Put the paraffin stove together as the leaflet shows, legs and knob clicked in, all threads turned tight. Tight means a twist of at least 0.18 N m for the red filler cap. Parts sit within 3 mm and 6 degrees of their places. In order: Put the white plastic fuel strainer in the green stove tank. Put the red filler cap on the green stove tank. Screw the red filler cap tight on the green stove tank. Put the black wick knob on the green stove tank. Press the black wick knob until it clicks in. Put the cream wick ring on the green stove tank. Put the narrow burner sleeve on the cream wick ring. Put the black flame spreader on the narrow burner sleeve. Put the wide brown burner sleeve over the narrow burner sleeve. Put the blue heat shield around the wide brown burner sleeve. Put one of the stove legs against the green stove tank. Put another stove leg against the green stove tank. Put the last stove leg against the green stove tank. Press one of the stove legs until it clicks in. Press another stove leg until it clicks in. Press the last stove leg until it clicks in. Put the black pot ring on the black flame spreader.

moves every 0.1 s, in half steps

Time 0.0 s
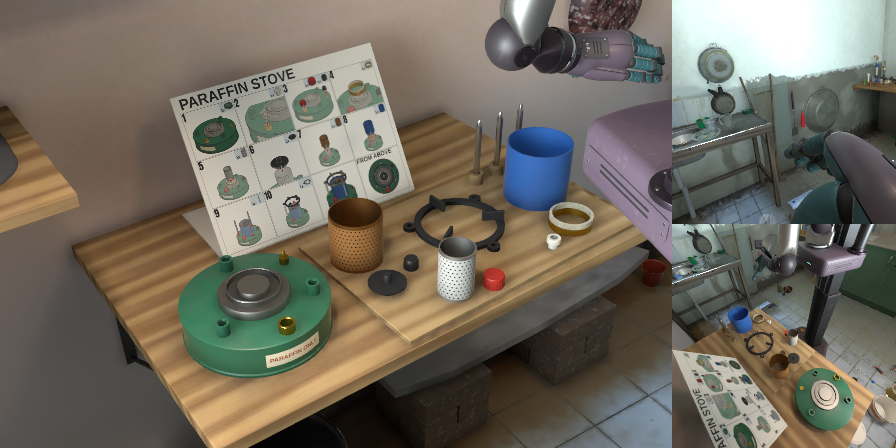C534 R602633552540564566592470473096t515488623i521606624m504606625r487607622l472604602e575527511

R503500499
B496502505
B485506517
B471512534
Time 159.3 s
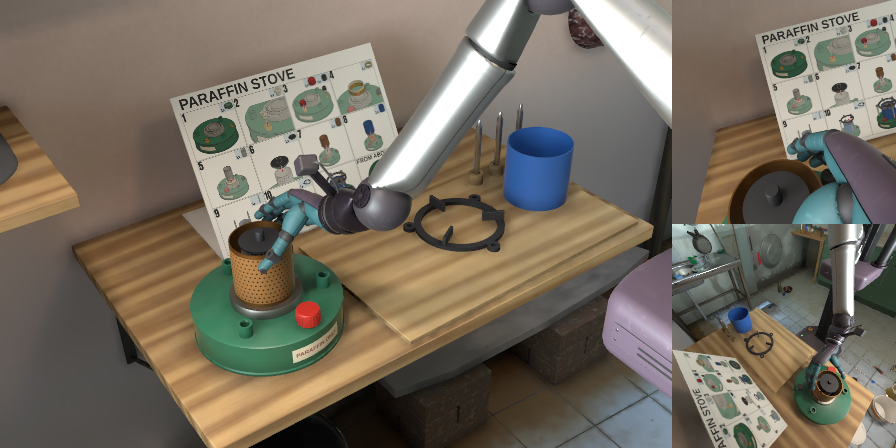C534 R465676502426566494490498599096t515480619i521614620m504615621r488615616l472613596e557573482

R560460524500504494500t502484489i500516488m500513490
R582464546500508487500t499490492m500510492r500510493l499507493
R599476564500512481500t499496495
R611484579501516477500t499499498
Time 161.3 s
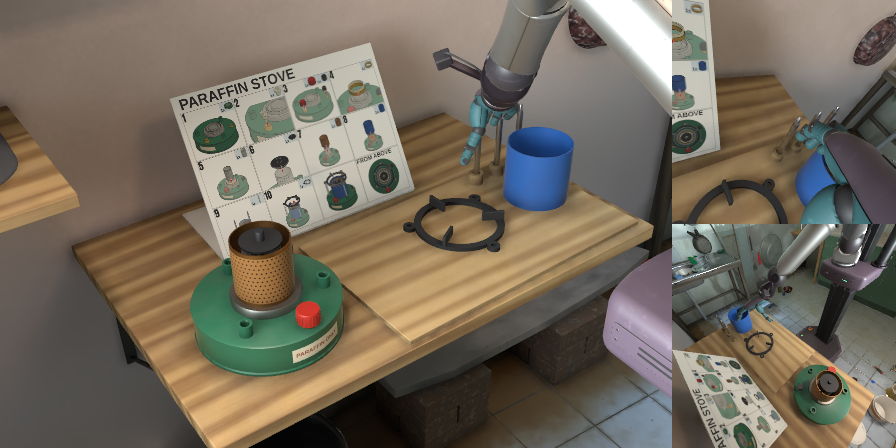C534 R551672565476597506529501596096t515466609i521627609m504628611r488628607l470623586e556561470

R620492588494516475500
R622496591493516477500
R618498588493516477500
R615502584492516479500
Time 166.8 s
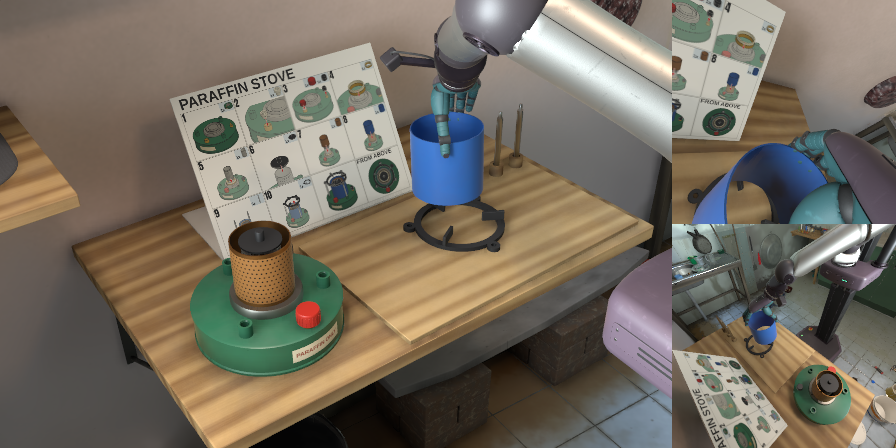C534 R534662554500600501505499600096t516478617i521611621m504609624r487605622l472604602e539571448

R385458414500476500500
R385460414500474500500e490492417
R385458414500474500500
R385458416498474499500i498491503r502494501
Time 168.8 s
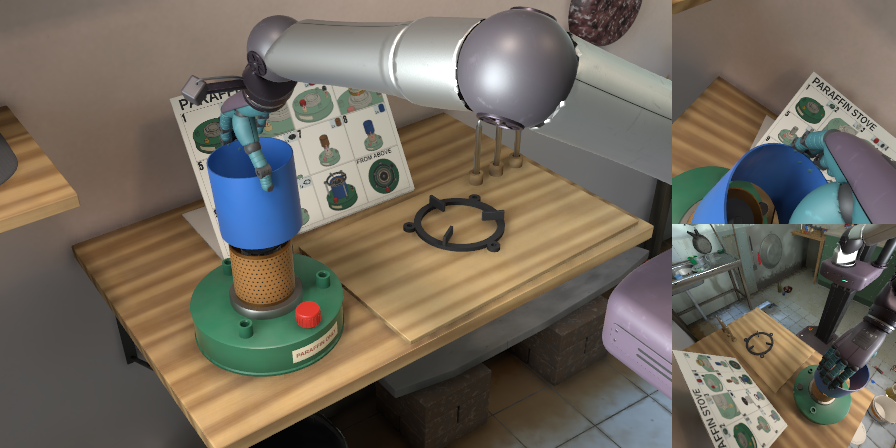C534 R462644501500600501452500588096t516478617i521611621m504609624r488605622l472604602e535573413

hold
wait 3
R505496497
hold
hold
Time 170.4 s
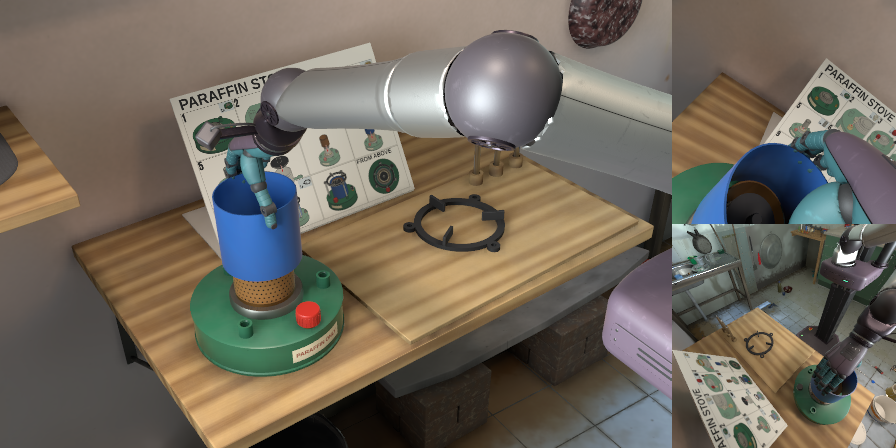C534 R462661502495600502452496588096t516478617i521611621m504609624r488605622l472604602e533578413

R504578499e483542507
R504560499e485536506
R504544499
R503526499
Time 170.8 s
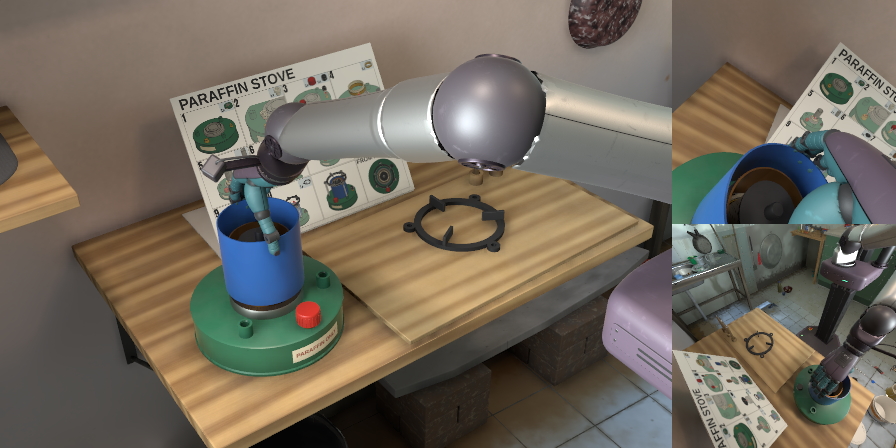C534 R462671502495600502453496588096t516478617i521611621m504609624r488605622l472604602e530583414

hold
hold
hold
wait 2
R504500499499500502500
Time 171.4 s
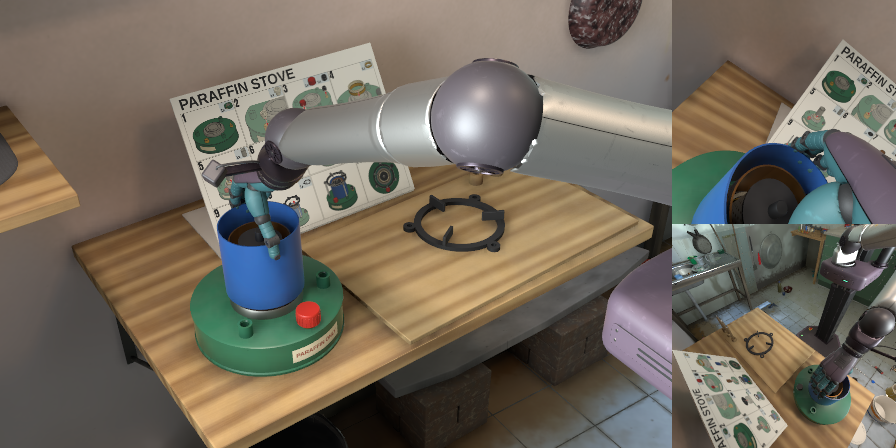C534 R462672502495600502453495588096t516478617i521611621m504609624r488605622l472604602e530584414

R504502499
R504506499i498492503
R503508499
R503510499
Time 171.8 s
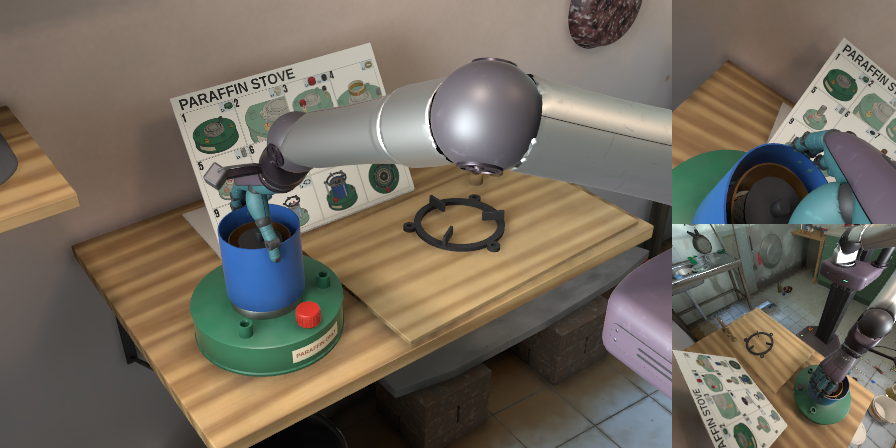C534 R462673502494600502453495588096t516478617i521612621m504609624r488605622l472604602e530585415

R503510499
R504510499
R504510499
R503510499
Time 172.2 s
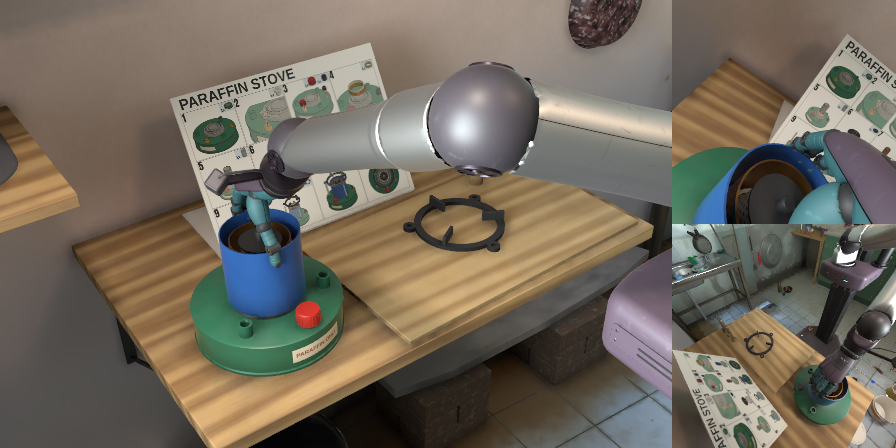C534 R462676502494600502453495588096t516478617i521612621m504609624r488605622l472604602e529586415

R503510499
R503510499
R503510499
R503510499
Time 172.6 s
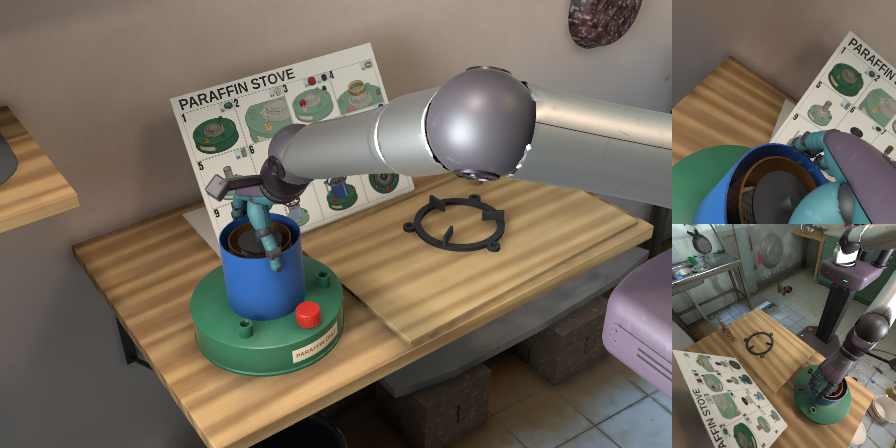C534 R462677502494600502453495588096t516478617i521612621m504609624r488605622l472604602e529587415

R503510499
R503496499
hold
hold
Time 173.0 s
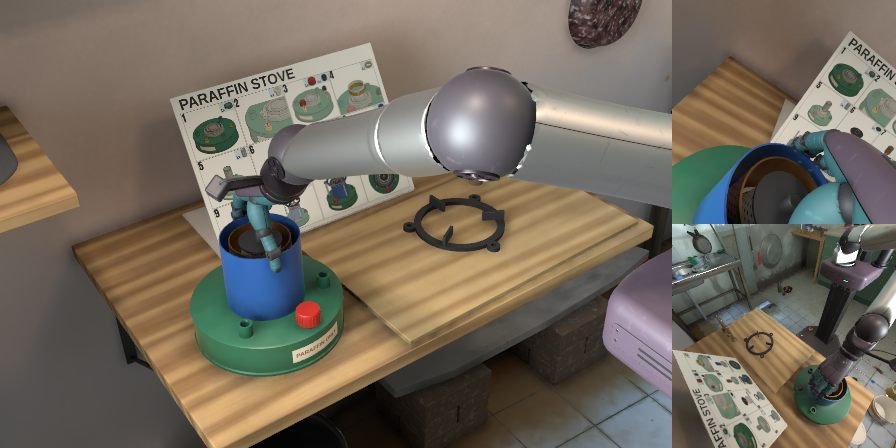C534 R462677502494600502453495588096t516478617i521612621m504609624r488605622l472604602e529587416

hold
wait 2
Rt496501502i499496502m500496501r501497501
Rt499500500i500499500m500499500r500499500
Rt499500500i500502499m500502499r500502500l500502499
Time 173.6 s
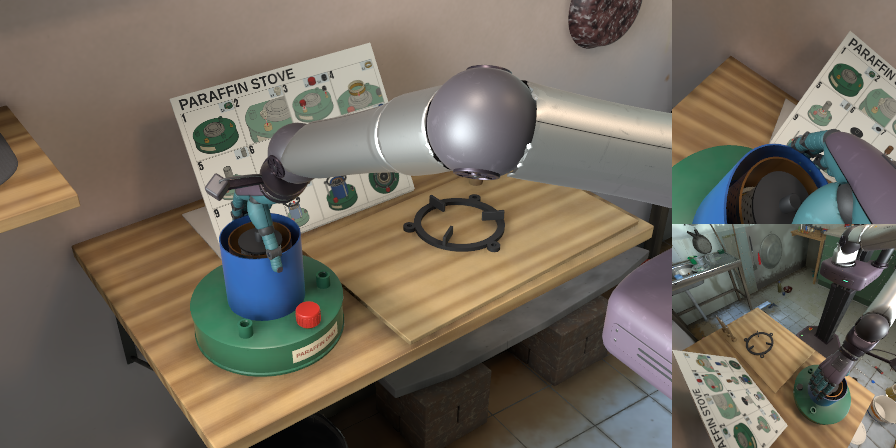C534 R462677502494600502453496588096t516475617i521613621m504610624r487606621l472604602e529587416

R504494499t501499498i500504497m500504497r500504498l500504497
R504476499t499493496i500510492m500510492r500514492l500509493
R504458499t500489489i500512490m500515488r500518487l500512490
R507444498t499494494i500508493m500511492r500513491l499511491
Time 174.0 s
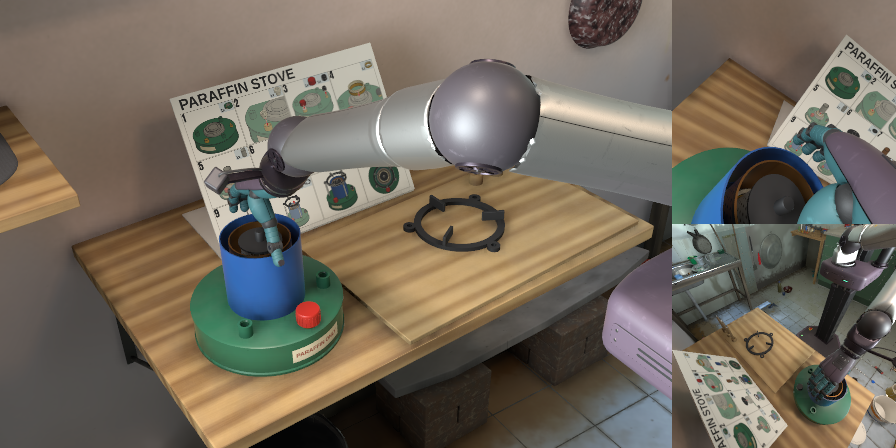C534 R462674502494600502453495588096t516466609i521624612m504623613r487622611l472615594e530585415

R507444498t499500499i500503498m500505497r500507495l499507494
R507458498l499504496
Rt500502502r500501499
hold
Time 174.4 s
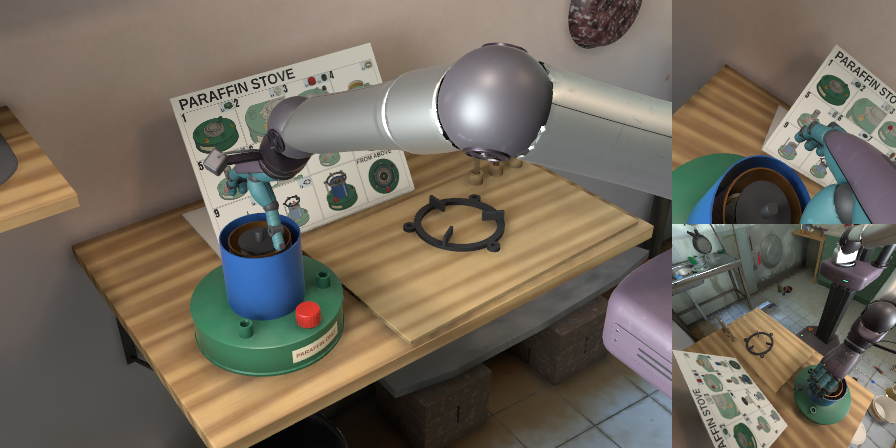C534 R462668502494600502453495588096t515468611i521625611m504626612r487626609l471619590e531581414

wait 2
Ri500499500
Rt500502502i499497503m500492503r500498501
Rt501507506i497492507m500462504r500480507l500494505
Rt502513509i495486510m501432486r500435498l503461516
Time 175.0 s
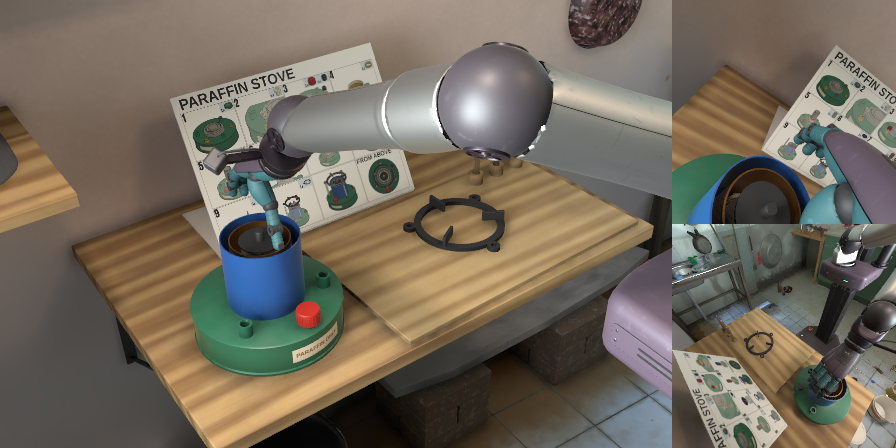C534 R462667502494600502453495588096t515469613i521624613m504619615r487624610l471619591e531581414

Rt500516509i495484509m502435466r502423472l507429498
Rt500512506m502461462r503444454l507432466
Rt499507503m501487479r502480464l504464455
Ri500498501m501497493r501496482l502492474
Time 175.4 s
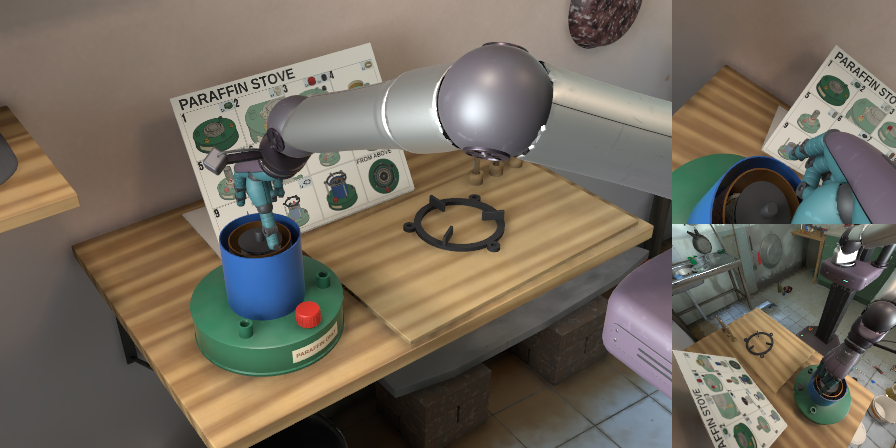C534 R462668502494600502453495588074t516487623i515607623m506545579r489541573l478538570e531581414

Rm501499495l500500490
R506496502t500506502i500494502r500500497l500501496
R516490514499506502500t500513502i500488502m500499497
R535486528499514504500t500513501i500488501r500500499
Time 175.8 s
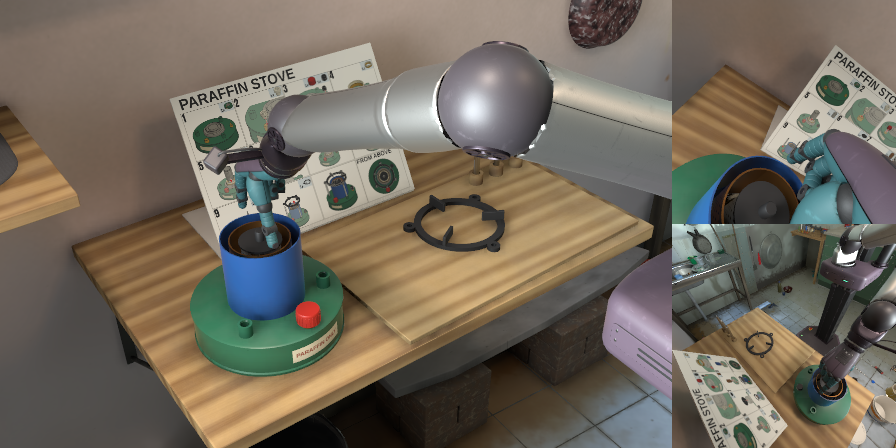C534 R463667502494600502453495588063t515494625i515599626m507544574r490541567l478539560e531580414

R557484550496524505500t500510500i500489500
R579488568496532507500t500508499i500490499
R596492586495538509500t500511500i500488500e499494529
R606498594496542511500t500512500i500488500e497498535
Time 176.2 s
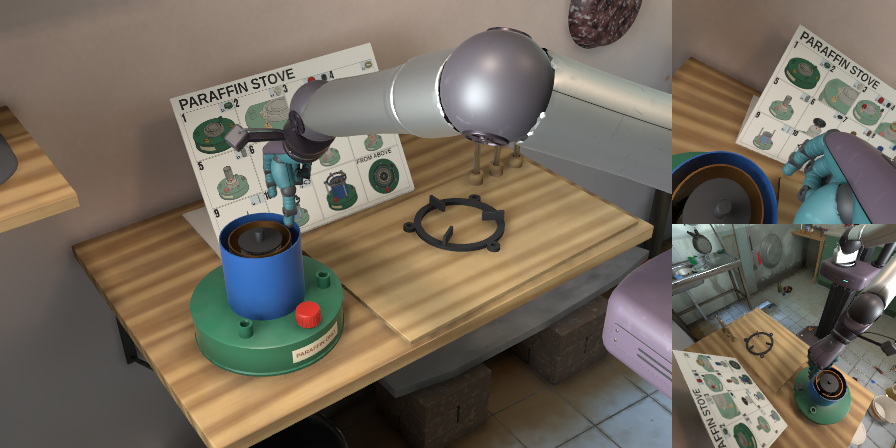C534 R473666512491600501467496594042t515507624i515584625m506543574r490540566l478539560e532578417

R613500598496544511500t500511500i500488500e497500541
R615502599496544511500t500510500i500489500e498502546
R617502600498546512500t500509500i500495500e498504552
R615502599498546512500t500498500i500499500e497508554
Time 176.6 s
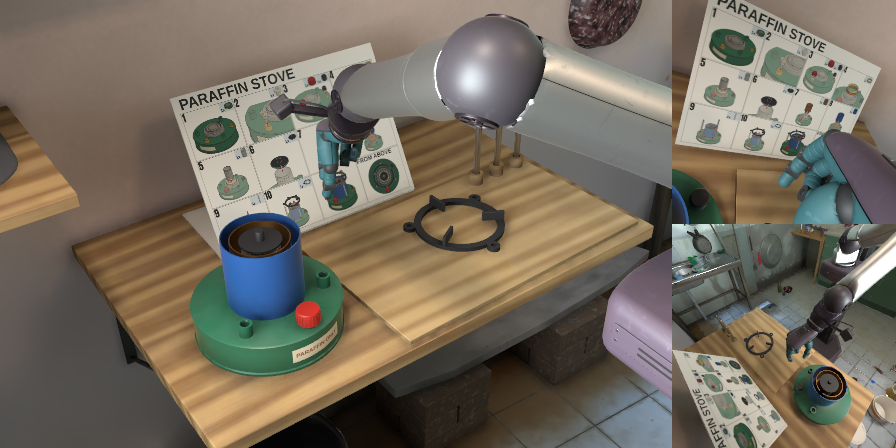C534 R490666527485599502491497600022t515521625i515571625m506543574r490540566l478539560e532578425

R615502599500546513500t500503499i500493499m500500499r500500499l501500499e496512558
R615502599500544513500t500503500i500498500m500500501r501500500l501500500e497516560
R615502599500544513500t500506499i500496499m500501500r500500499l501500500
R617502600501544511500t500502500i500502500m500500501r500500501
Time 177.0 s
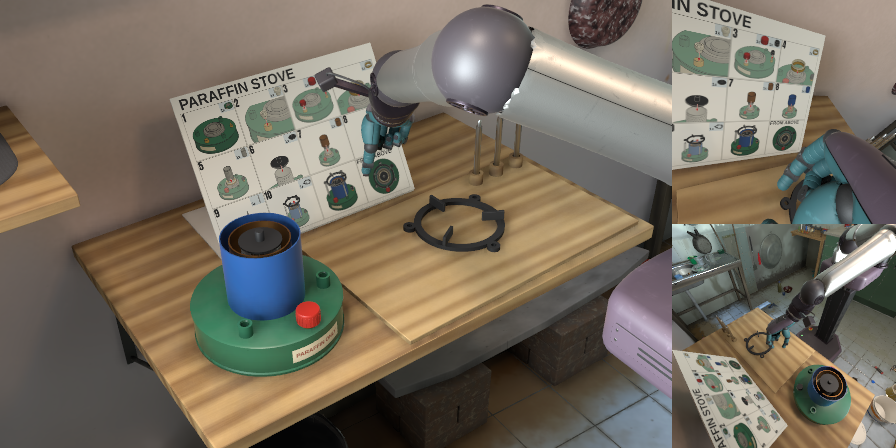C534 R507666544479598506516498599017t515524624i515568625m506543574r490540566l479539559e531579434

R617504600503546511500
R615504599503546511500
R613502598504546512500
R613502598504544512500e503546573
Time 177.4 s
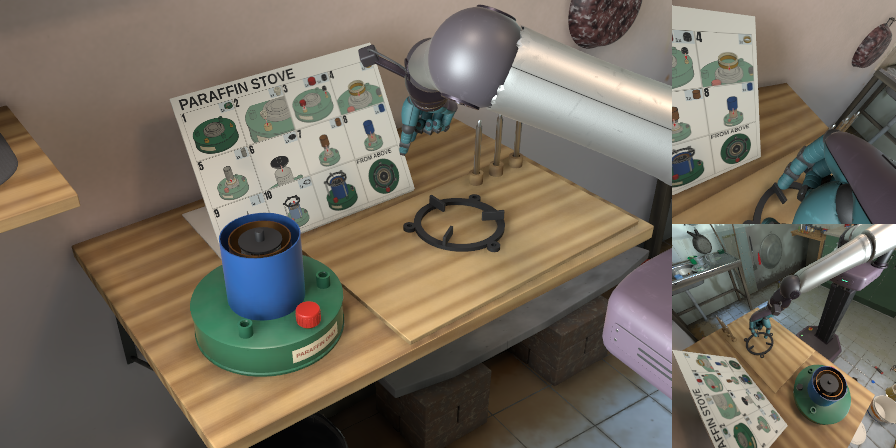C534 R524667560475596512540498592017t515524624i516569625m506543575r490540567l479539559e532584446

R613502598504544512500
R615504599507544511500
R613504596507546511500
R613504596507546511500
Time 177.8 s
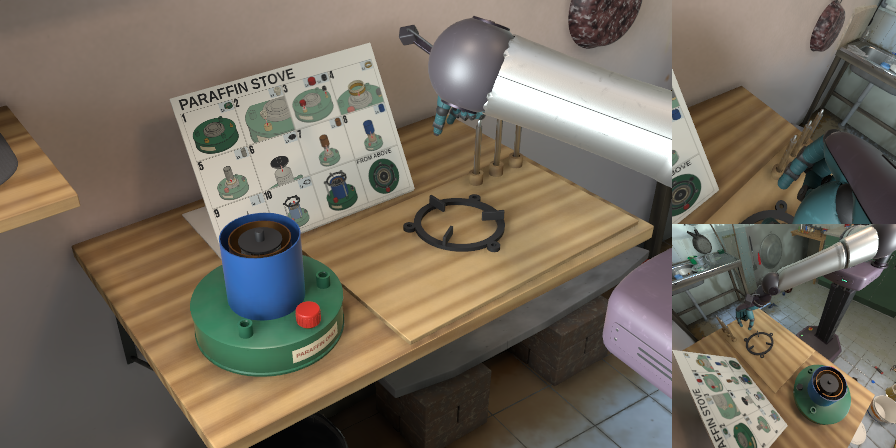C534 R542668576473594521561499579017t515524624i516569625m506543575r490540567l479539559e533591458

R608504593508544509500
R603508589508542509500e529568579
R588516578508536507500
R570526563506530506500
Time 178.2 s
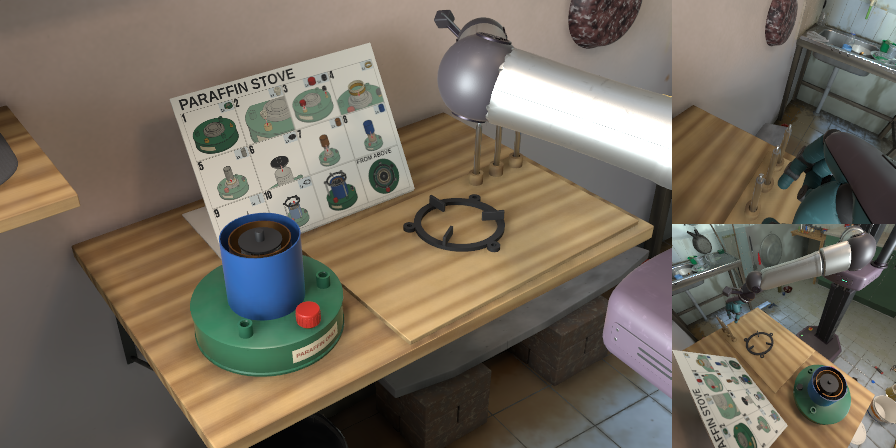C534 R558669591475592531578500563017t515524624i516569625m506543575r490540567l479539559e537601470

R544534544505520504500
R522536528
R508528515
hold
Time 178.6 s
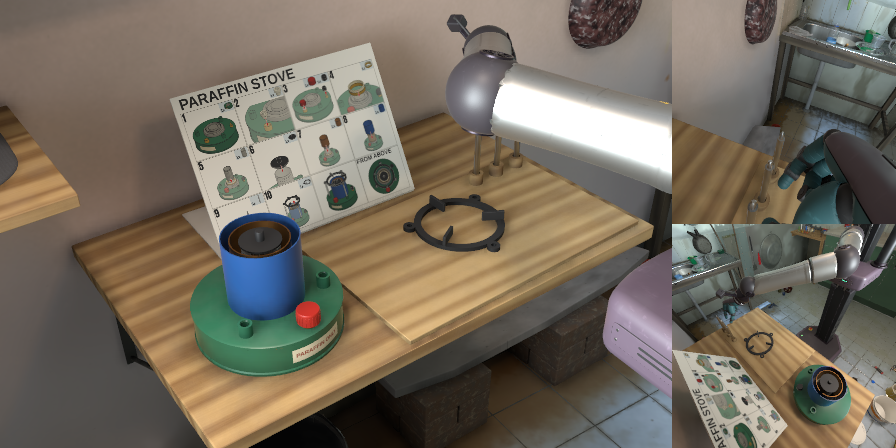C534 R563674597476591535583500556017t515524624i516569625m506543575r490540567l479539559e540608476

hold
hold
hold
R499514504t500502500r500500499
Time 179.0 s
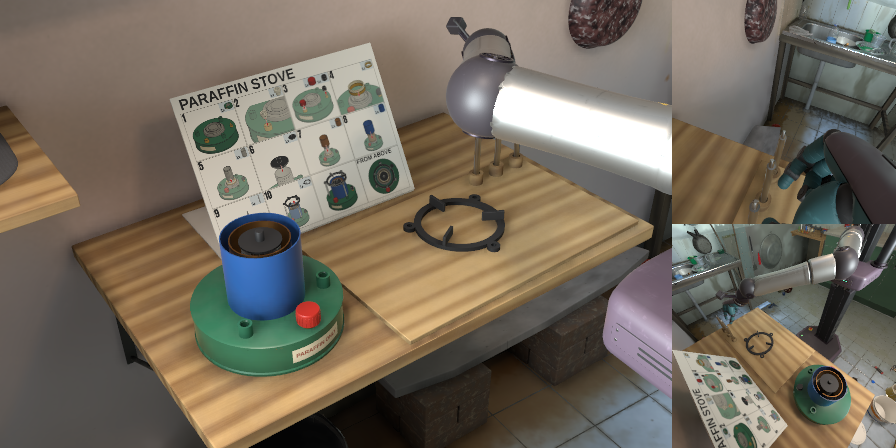C534 R563675598476591535583500556017t515524624i516569625m506543575r490540566l479539559e540609476

R496530507t500506499i500495499m500500498r500500498l500500499
R494544513t500501500i499500500m500500499r500500499l500499500
R493550515t500504499i500496499m500500499r500500499l500500499
R491548514t499500500i500501500m500500501r500500501l500500501
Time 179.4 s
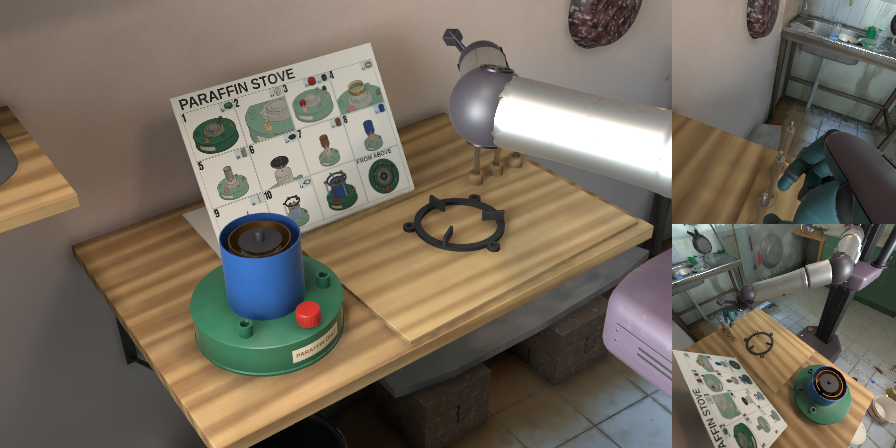C534 R561681599477591535583500556013t516528624i515567625m506543573r490540565l479539559e542613478

R492546512t500504499i501497499m500500499r500500499l500500499
R494540511t500502501i500499501m500500501r500500501l500500501
R497532509499502502500
R498520506t499502501i499499501
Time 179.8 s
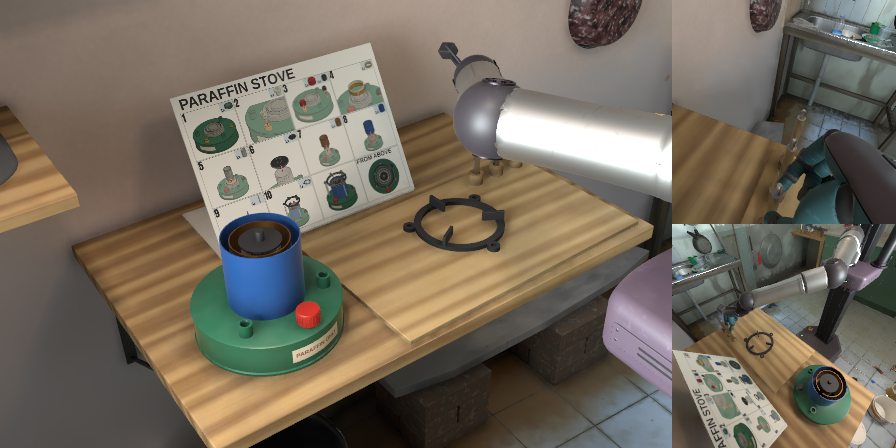C534 R560688602476591535583500556009t515530624i516565625m507543574r490540566l479539560e543619480

R499510502t500504500i500496500
R500502500500500500500t500505500i500495500
R503500499t500505500i500495500
Rt500504500i500495500
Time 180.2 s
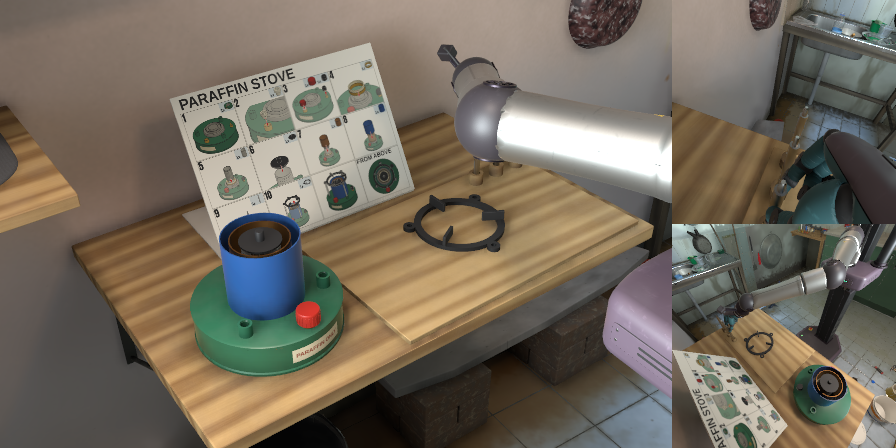C534 R560689602476591535583500556002t515535625i515561626m507543574r490540566l479539560e544620481

Rt500504500i501495500
Rt500503499i500497499
Rt500507497i501493497m500500498r500500498l500500498
Rt501512496i502489496m500500497r500500497l501500497
Rt501511496m500500497r500500497
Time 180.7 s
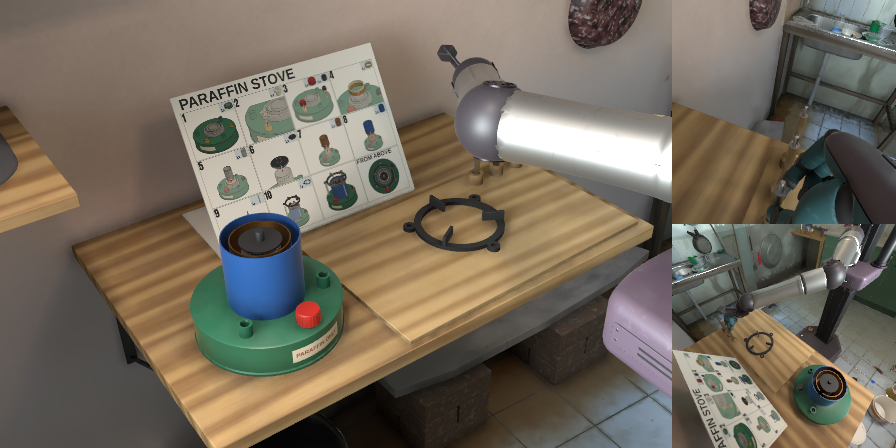C534 R560689602476591535583500556000t515537624i516559625m507543573r490540564l479539558e544620481

R503494499t501511496m500500497r500500497l501501497
R503478499m500500497r500500497
R501456498m500500497r500500497l500500498e495484496
R494430494500496500500m500500497r500500497l500500498
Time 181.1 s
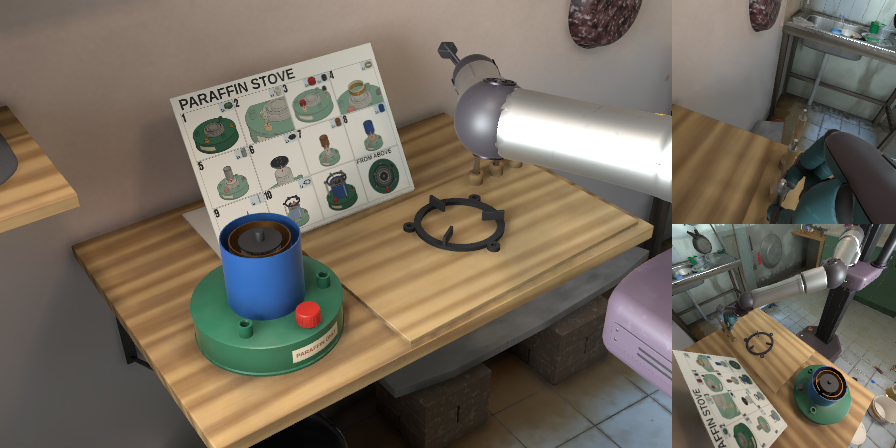C534 R560687602476591535583500556000t515537624i516559625m507544569r490540561l479540555e544618480

R480414483500492500500
R453420463500486500500t502510497m500500497r500501497l500501498
R425436441500484500500
R404456426500482500500m500500497l500501498
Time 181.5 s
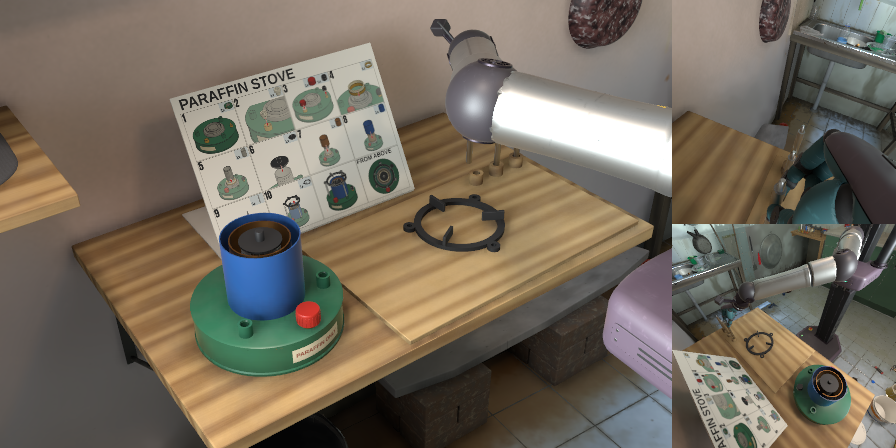C534 R554675597474591534580500560000t515537624i516559625m507544565r491541557l479541552e539609475

R394470419500482500500m500501498r499501499e452476415
R391478416500482500500
R389482415500482500500
R389482415500482500500m500501499r500502499l500501499
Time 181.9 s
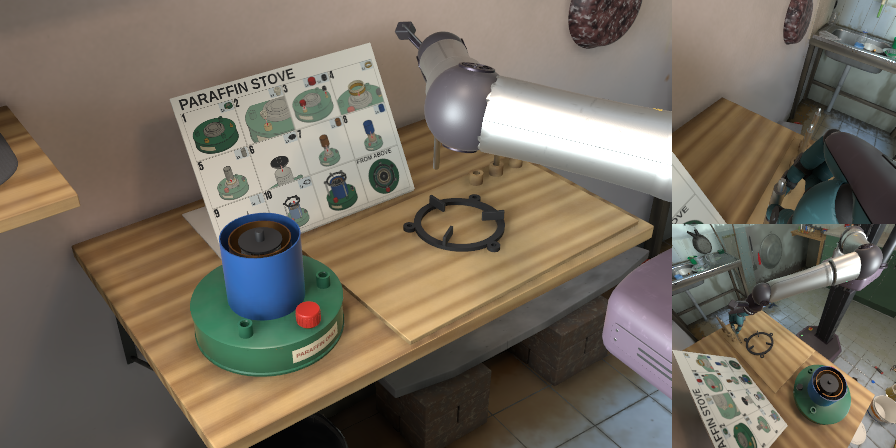C534 R536671584471591531573500568000t515537624i516559625m507545564r490542557l478541551e532605461

R389480415500482500500
R389480415500482500500e474494420
R391480416500482500500e478498421
R389482415499482502500e481500422
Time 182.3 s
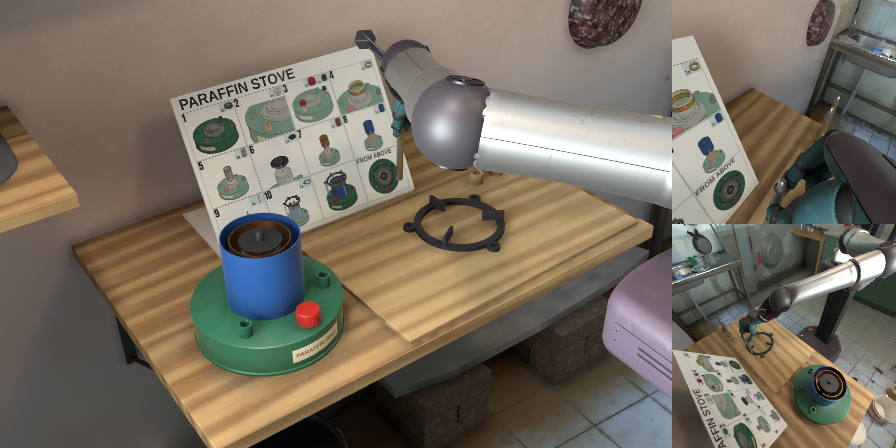C534 R520668573469591529567500574000t515537624i516559625m507546563r490543556l478542550e528604448

R390482413499482502500
R390482413500482500500
R389482415500482500500
R389482415500482500500
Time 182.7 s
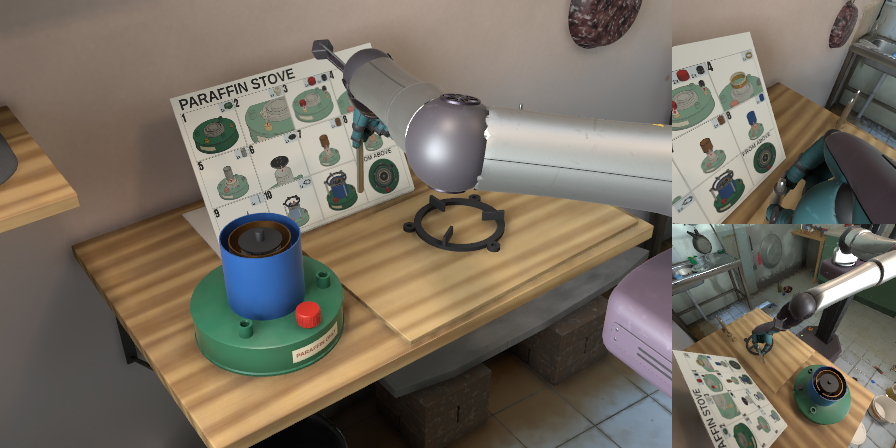C534 R502666559466591525560500580000t515537624i516559625m507546563r490543556l478542550e525603436

R389480415500482500500e495504446
R389480415499482502500e496510448
R389480415499482502500
R391482416500482500500
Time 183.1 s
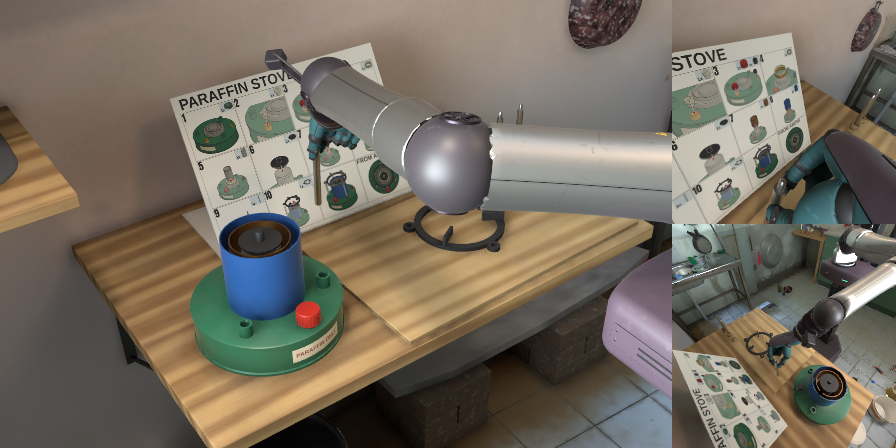C534 R482663544463591522551500586000t515537624i516559625m507546563r490543556l478542550e525604427

R391482416500482500500
R389484415500482500500
R391488416499482502500
R396498419499482502500e499522485
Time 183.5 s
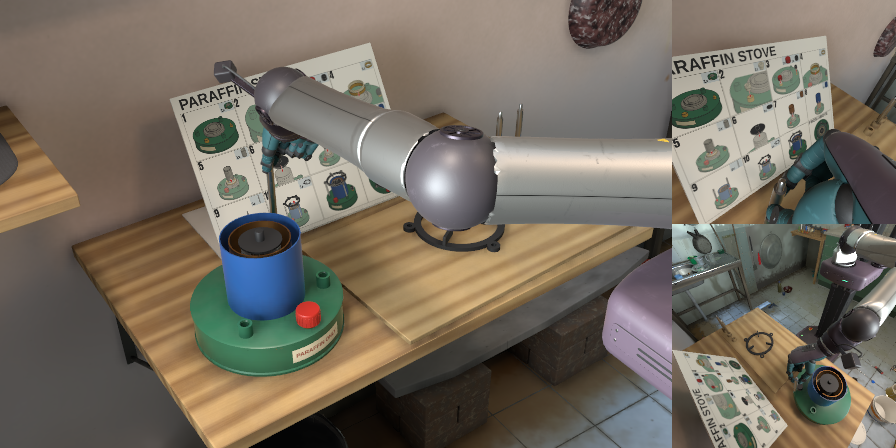C534 R464661530462591518542500591000t515537624i516559625m507546563r490543556l478542550e525605422

R406510427499484502500
R423526439500486500500
R442540453500488500500
R464542469
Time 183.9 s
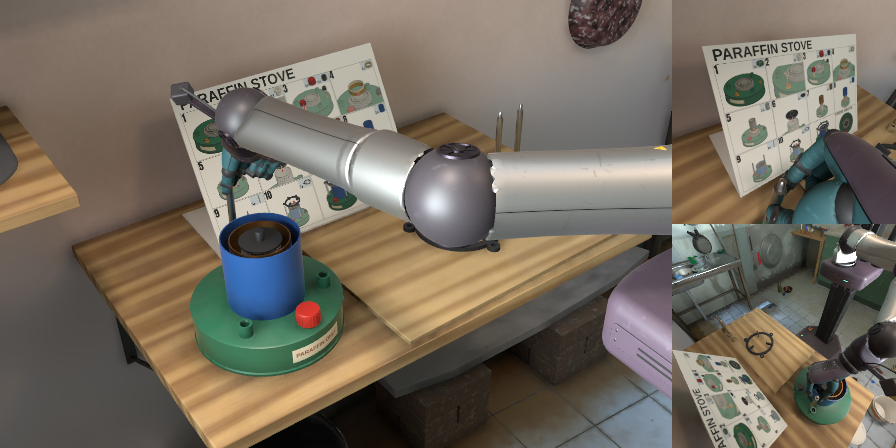C534 R450664520460591515535500594000t515537624i516559625m507546563r490543556l478542550e525609421

R481538481
R490524491
hold
hold
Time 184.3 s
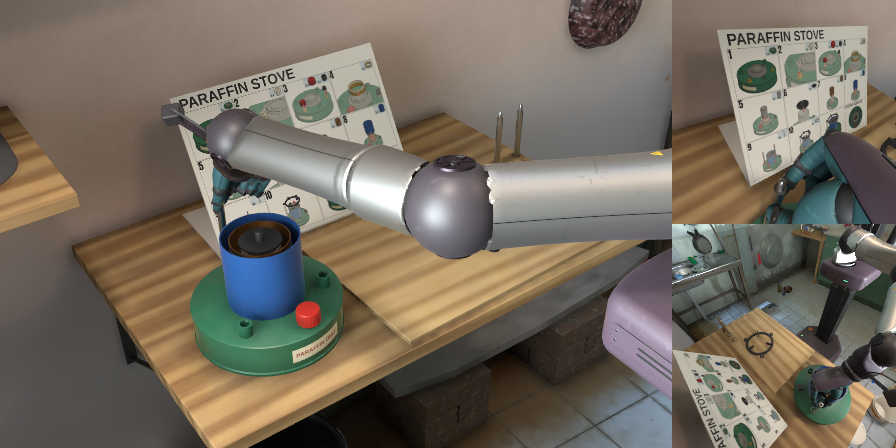C534 R447669518460591514533500594000t515537624i516559625m507546563r490543556l478542550e524613422

hold
hold
R505498497
R506500496504498499500
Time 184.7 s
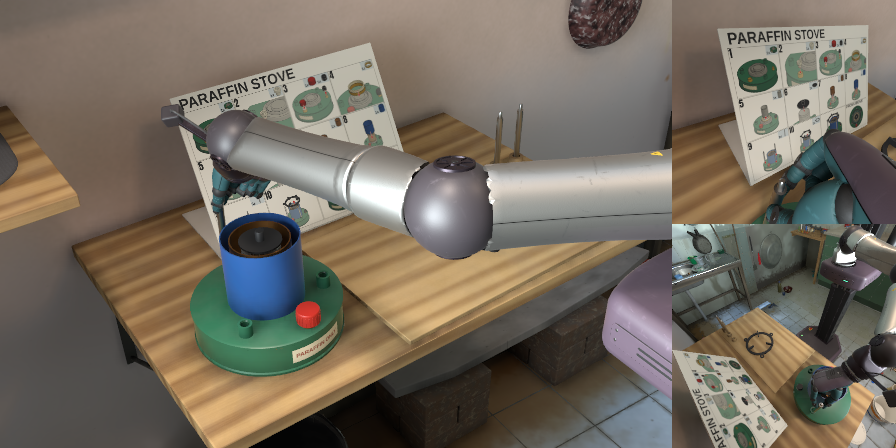C534 R447669518460591514533500594000t515537624i516559625m507546563r490543556l478542550e524613422

R506504496
R504508495505500497500
R505510497
R504512499
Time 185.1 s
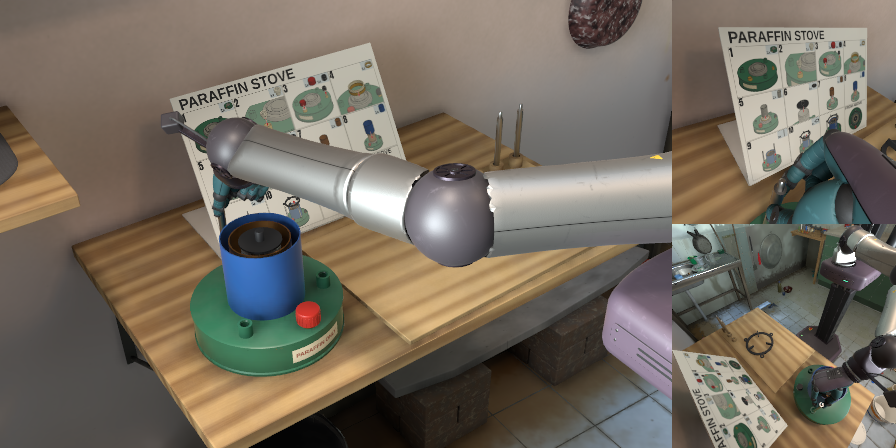C534 R448671517461591516533497594000t515537624i516559625m507546563r490543556l478542550e525614420

R504512499
R503512499
R503512499
R503512499
